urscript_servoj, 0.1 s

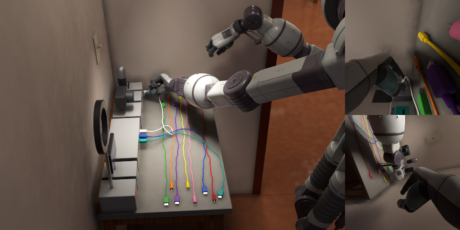R joints 0 31 18 131 30 -76 -40, 519 -458 229, 34 -49 -81, 82 57 0, 7, tips 21 39 153, 24 77 155, 9 54 93. L joints 60 -18 -85 30 -49 -21 54, 833 -373 41, 86 7 -51, -23 94 -25, 0, tips 17 -44 152, 26 -74 155, 9 -55 78. Torso joints 563. Base. Camera 327 1274 1084, 19 -80 -57, -98 -21 -4
servoj([-0.0047, 0.5447, 0.3187, 2.2826, 0.5248, -1.3247, -0.6921]) # right
rq_move(241) # right
set_thumb([0.021, 0.039, 0.153]) # right
set_index([0.024, 0.077, 0.155]) # right
set_middle([0.009, 0.054, 0.093]) # right
servoj([1.0544, -0.3176, -1.4770, 0.5150, -0.8617, -0.3679, 0.9394]) # left
rq_move(254) # left
set_thumb([0.017, -0.044, 0.152]) # left
set_index([0.026, -0.074, 0.155]) # left
set_middle([0.009, -0.055, 0.078]) # left
set_torso([0.563])
set_base([0.000, 0.000, 0.0000])

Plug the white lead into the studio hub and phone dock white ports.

servoj([-0.0027, 0.5448, 0.3159, 2.2788, 0.5237, -1.3244, -0.6924]) # right
set_thumb([0.021, 0.038, 0.153]) # right
set_middle([0.009, 0.054, 0.092]) # right
servoj([1.0620, -0.3434, -1.4848, 0.4393, -0.9980, -0.3433, 1.1003]) # left
rq_move(255) # left
set_thumb([0.025, -0.080, 0.136]) # left
set_index([0.031, -0.039, 0.138]) # left
set_middle([0.009, -0.056, 0.078]) # left
set_base([0.000, 0.000, 0.0001])
